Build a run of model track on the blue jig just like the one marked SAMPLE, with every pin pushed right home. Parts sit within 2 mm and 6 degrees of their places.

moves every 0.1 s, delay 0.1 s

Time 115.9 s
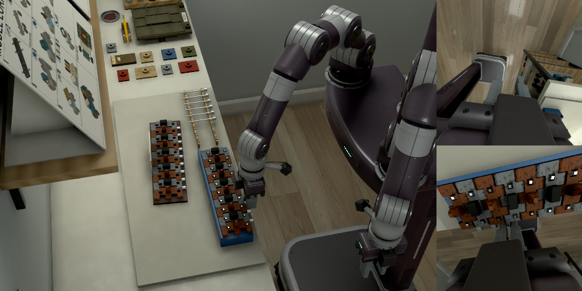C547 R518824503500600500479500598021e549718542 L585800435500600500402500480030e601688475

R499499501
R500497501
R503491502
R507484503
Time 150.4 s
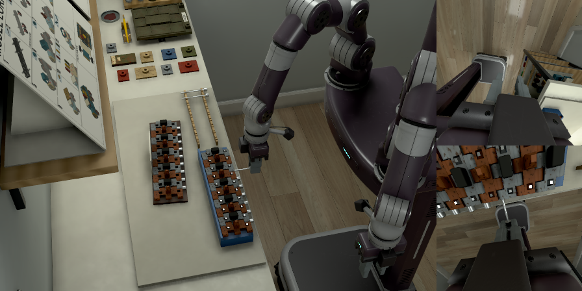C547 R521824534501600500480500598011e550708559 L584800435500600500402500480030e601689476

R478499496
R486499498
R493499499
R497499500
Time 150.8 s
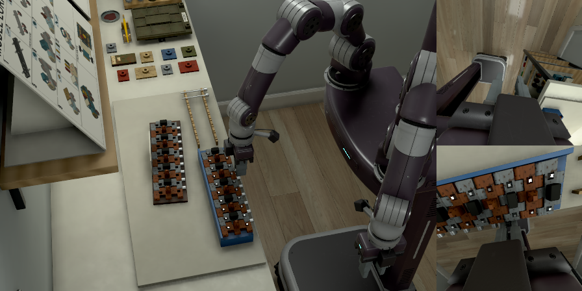C547 R512824532501600501480500598011e546711558 L584800435500600500402500480030e601689476

R498499500500500501510
R499499500500500501507
R499499500
hold
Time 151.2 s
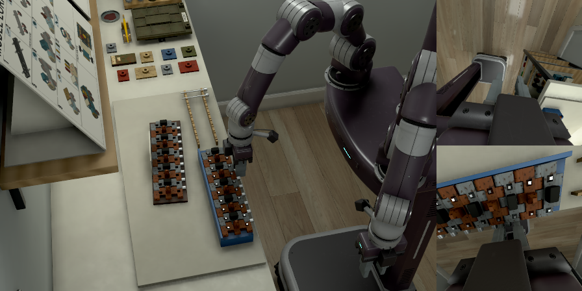C547 R512824532500600501480499598018e546712558 L585800435500600500402500480030e601689476

R499498501
R503491502
R506483506
R505481517
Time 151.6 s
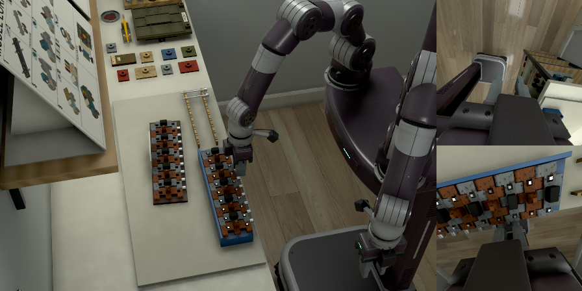C547 R512822532500600501480499598018e546711558 L584800435500600500402500480030e601689476

R500484530
R492491547
R486496561
R482499569500500500500
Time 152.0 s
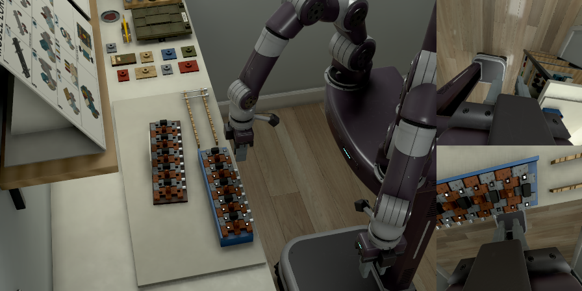C547 R512816543500600500480500598018e548704566 L585800435500600500402500480030e601689476

R481500571
R481500572
R482500572
R482500571
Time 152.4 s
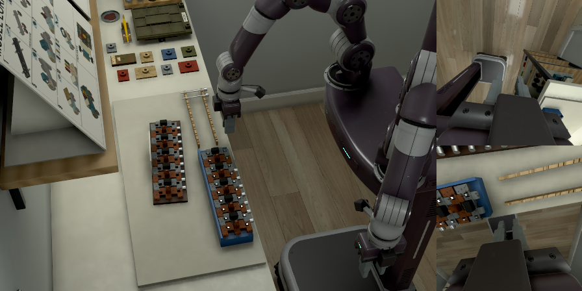C547 R503816571500600499480501598018e544703582 L584800435500600500402500480030e601689476

R481500571502499500500
R482500570
R483500566
R487504554
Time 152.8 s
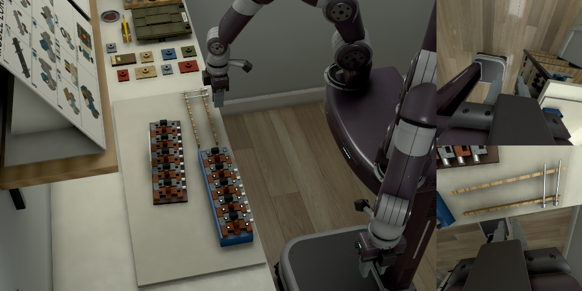C547 R496816599500600499479501598018e540705597 L584800435500600500402500480030e601689476

R491509539
R495514521
R498516509
R500511502
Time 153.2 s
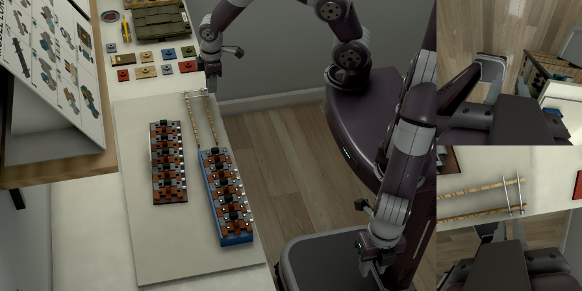C547 R491820616500600499479501598018e536710606 L584800435500600500402500480030e601689476

hold
R501500500
hold
hold
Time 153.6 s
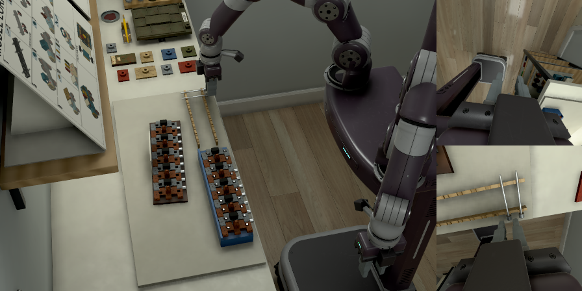C547 R491823616500600500479500598018e534712606 L584800435500600500402500480030e601689476

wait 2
R500501501
R499505501
R499511501
R500514501
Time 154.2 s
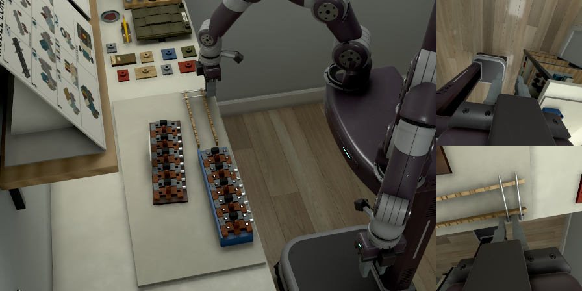C547 R490824616500600500479500598018e534713606 L584800435500600500402500480030e601689476

R501509501
R502503500500500501482
hold
R501499500
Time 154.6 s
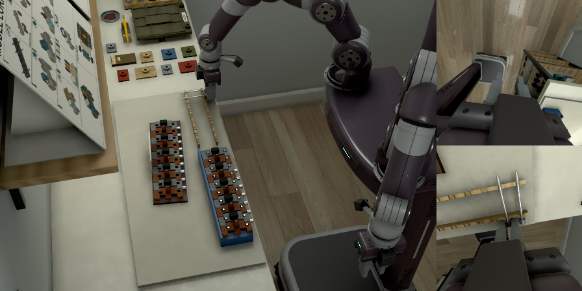C547 R490828617500600500479500598011e532716607 L584800435500600500402500480030e601689476

hold
hold
R502494501
R506490500
R518488496
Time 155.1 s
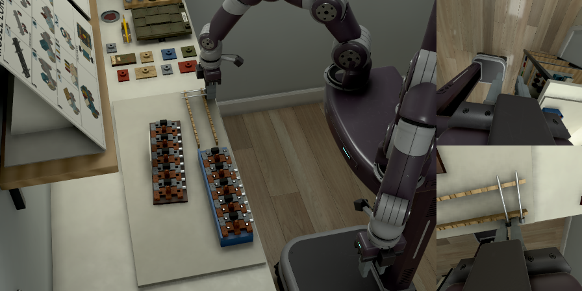C547 R491827617499600500479500598011e533715607 L584800435500600500402500480030e601689476

R533490490
R551494477
R564498463
R561499451
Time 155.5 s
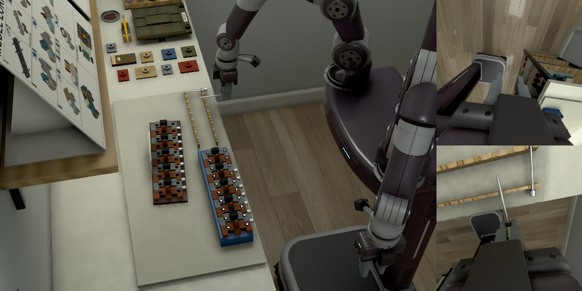C547 R506824610499600500479499598011e540707604 L584800435500600500402500480030e601689476

R549499443
R532499438498501498500
R521500435
R516500432498500499500
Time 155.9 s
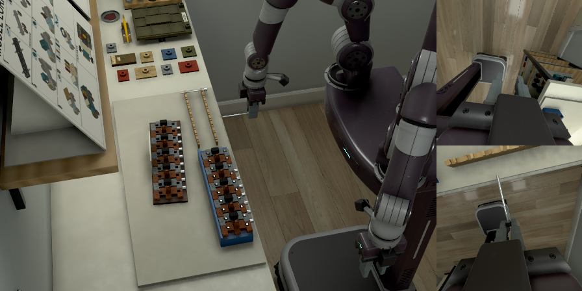C547 R524823587499600501480499598011e550701591 L585800435500600500402500480030e601689476

R515500433
R514499433
R514499436
R512500445
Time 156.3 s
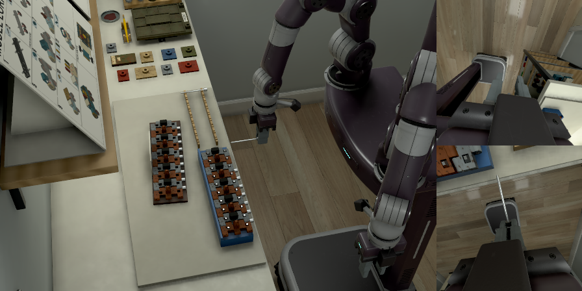C547 R530823560499600502480498598011e553701574 L584800435500600500402500480030e601689476

R509500457
R503500474
R498499487
R495499495
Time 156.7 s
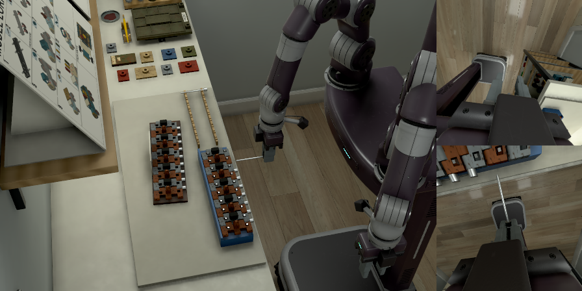C547 R533824545499600501480499598011e556703564 L584800435500600500402500480030e601689476

R496499498499500500500
hold
hold
R500499501
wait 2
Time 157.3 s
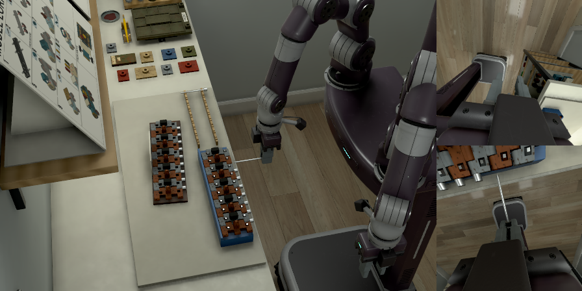C547 R531823544500600500480500598011e555703564 L584800435500600500402500480030e601689476

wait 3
R500500501
R498501500
R496501500
R495500500
R495499500
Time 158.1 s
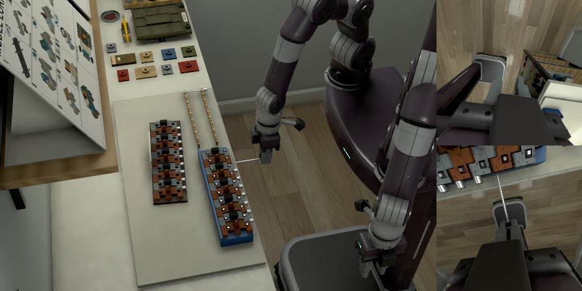C547 R530824544500600500480500598011e555704563 L584800435500600500402500480030e601689476

hold
hold
hold
hold
hold
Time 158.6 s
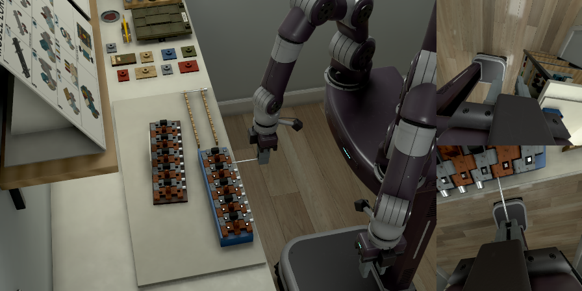C547 R529824543500600500480500598011e554704563 L584800435500600500402500480030e601689476

R496500500
R491500499
R484499498
R478499497
R473499495
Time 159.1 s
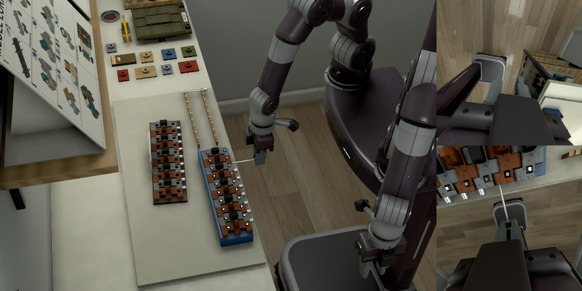C547 R526824543500600500480500598011e552705563 L584800435500600500402500480030e601689476

R471500495
R474499496
R478499497
R486499498
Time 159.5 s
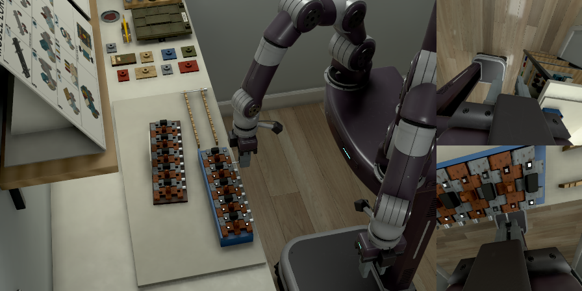C547 R514824540500600500480500598011e546709563 L584800435500600500402500480030e601689476

R493499499
R498499500
R498499500500500501510
R498499500500500501507
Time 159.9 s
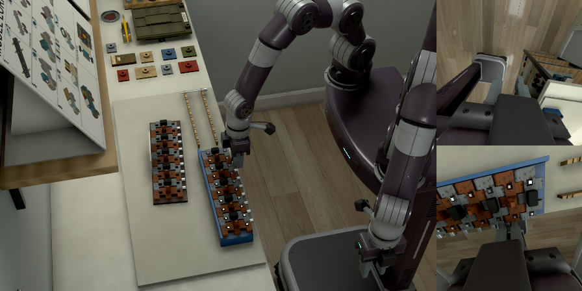C547 R511824540500600500480500598011e544710562 L585800435500600500402500480030e601689476

R500498501
R504491501
R507484503
R509482506
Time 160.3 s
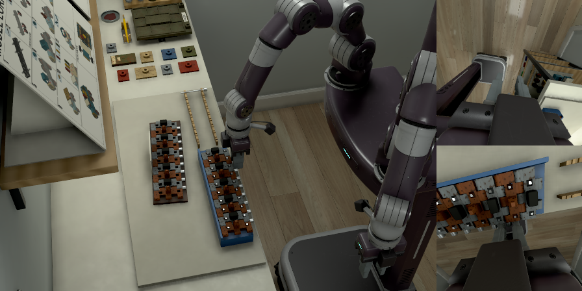C547 R511823539500600500480500598018e545709563 L584800435500600500402500480030e601689476

R506484510
R499490523
R491496539
R485500555
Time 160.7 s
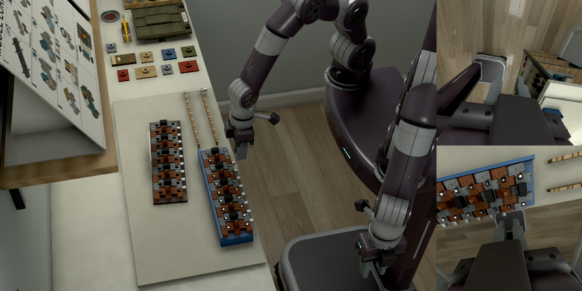C547 R512817544499600500480500598018e549704567 L585800435500600500402500480030e601689476

R482500566
R481500571
R481500573
R481500572
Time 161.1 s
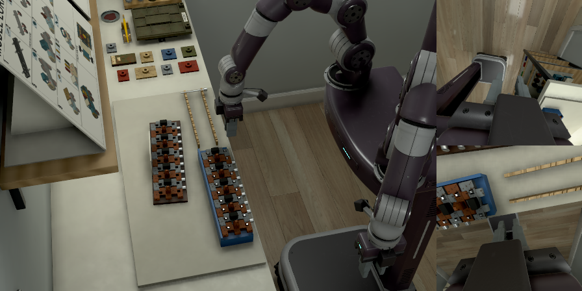C547 R505817568500600499480501598018e545703580 L584800435500600500402500480030e601689476

R481499572
R481499571
R481501571502500500500
R482504567
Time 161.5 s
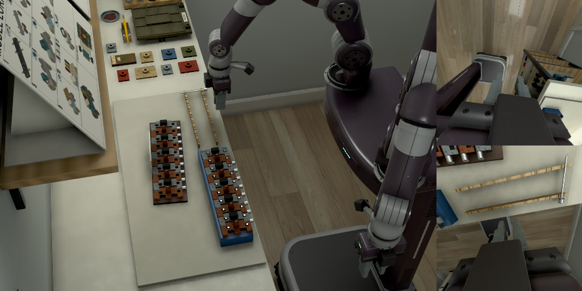C547 R497817597500600498480502598018e540705596 L584800435500600500402500480030e601689476

R485509559
R489514542
R494517524
R497511511
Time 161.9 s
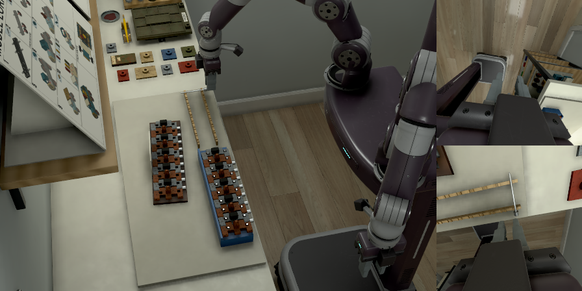C547 R490820620501600498480502598018e535711608 L584800435500600500402500480030e601689476

hold
hold
hold
hold
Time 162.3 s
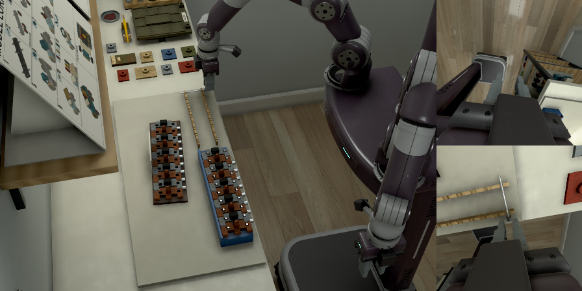C547 R489823623500600499480501598018e534714610 L584800435500600500402500480030e601689476

hold
hold
R500501501500499500500
R500504502
R500510502
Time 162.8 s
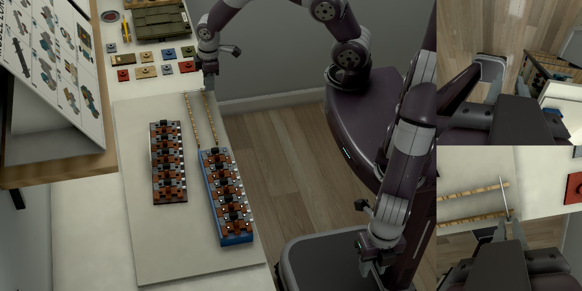C547 R489824623500600500479500598018e533714610 L584800435500600500402500480030e601689476

R501513501
R501510500
R501503500500500501482
hold
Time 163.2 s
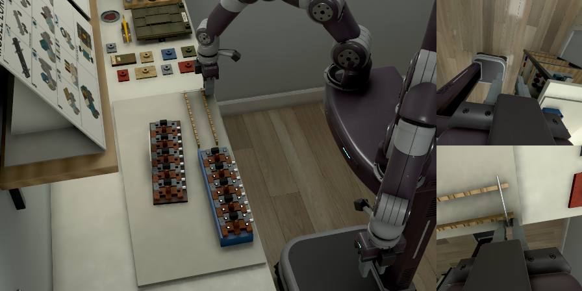C547 R489828624500600500479500598018e531717611 L584800435500600500402500480030e601689476

hold
hold
R501498500
R502494500
R505490500
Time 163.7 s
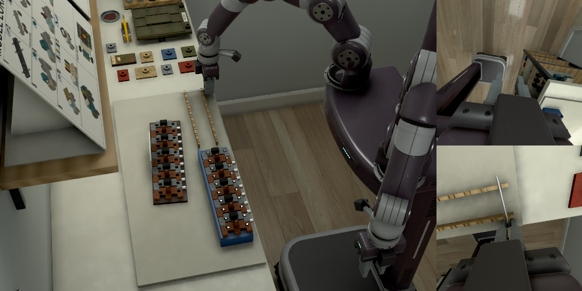C547 R489828623500600500479500598011e532717611 L584800435500600500402500480030e601689476

R518489497
R534491490
R552494477
R564497464500500499500
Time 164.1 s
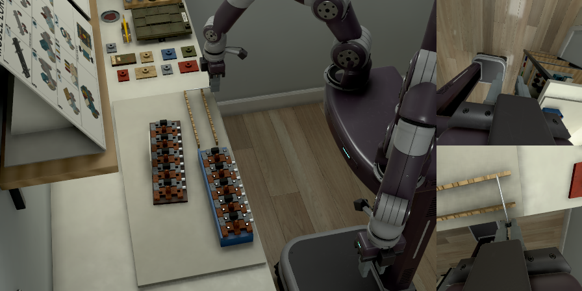C547 R496824622499600500479500598011e537711610 L584800435500600500402500480030e601689476

R560499452
R549500443
R533500438
R521500434
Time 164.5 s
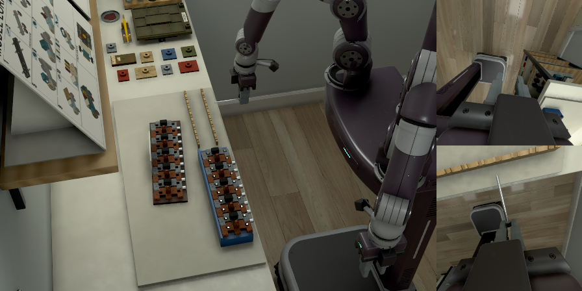C547 R519824604499600501479499598011e547703599 L585800435500600500402500480030e601689476

R515500433498500499500
R515500433
R515500433
R515499436
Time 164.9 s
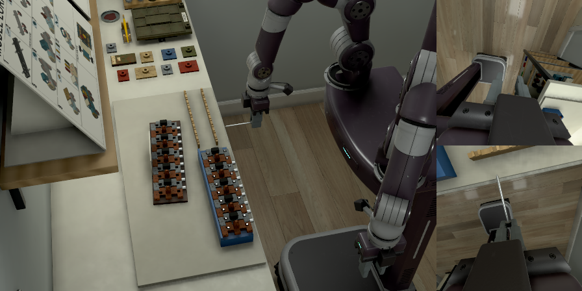C547 R526824577499600502479498598011e551701583 L584800435500600500402500480030e601689476

R512499446
R509500457
R503500473498501499500
R498499487
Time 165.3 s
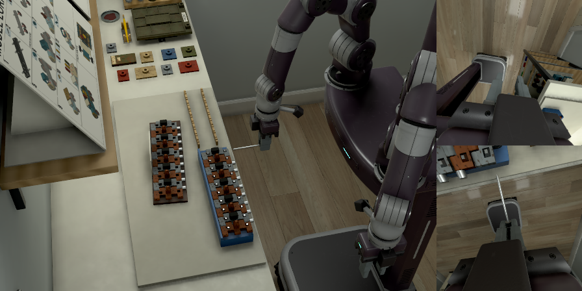C547 R531824555499600502479498598011e554702569 L584800435500600500402500480030e601689476

R496499496
R496500499
R498500500
hold
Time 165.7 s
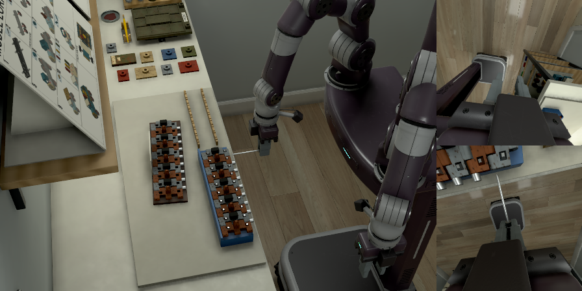C547 R530824552500600500480500598011e554703568 L584800435500600500402500480030e601689476

hold
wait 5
R501500500
R499500500
R496500499
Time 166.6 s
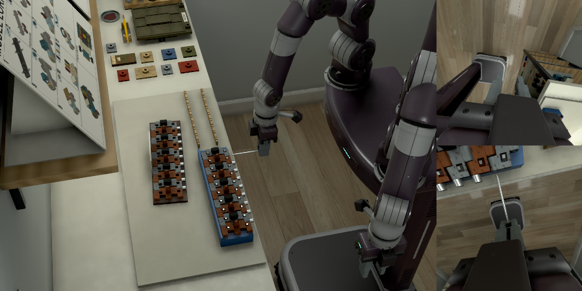C547 R530824551500600500480500598011e554703568 L584800435500600500402500480030e601689476

R495500499
R495500500
R497499501
R499499501
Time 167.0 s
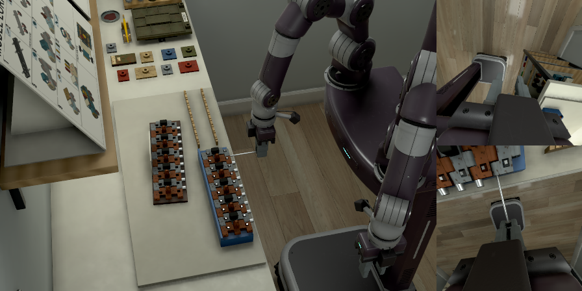C547 R528824551500600500480500598011e553704567 L584800435500600500402500480030e601689476

hold
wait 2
R497499500
R492499499
R484499497
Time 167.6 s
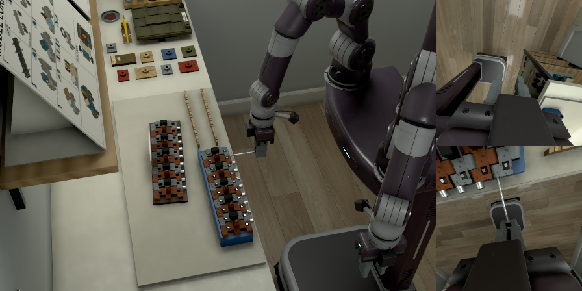C547 R527824551500600500480500598011e552704567 L584800435500600500402500480030e601689476

R477499496
R472500496
R472500495
R474499496
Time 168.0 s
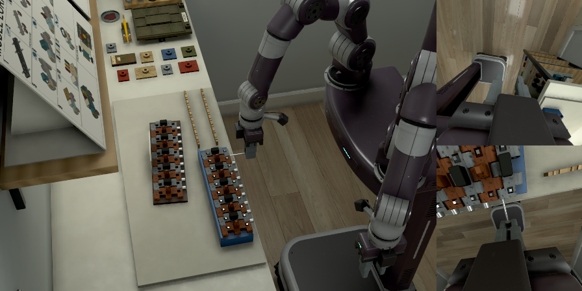C547 R518824549501600500480500598011e548706567 L584800435500600500402500480030e601689476

R478499496
R486499498
R493499499
hold
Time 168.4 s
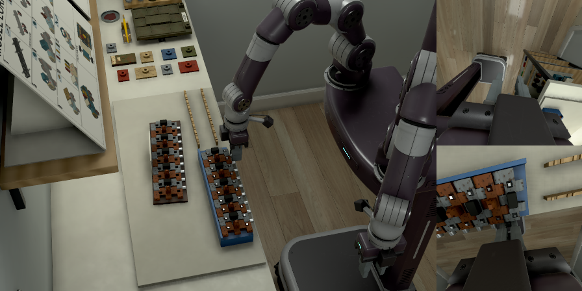C547 R509824547501600500480500598011e543709566 L584800435500600500402500480030e601689476

R499499501500500501510
R499499501500500501507
hold
hold
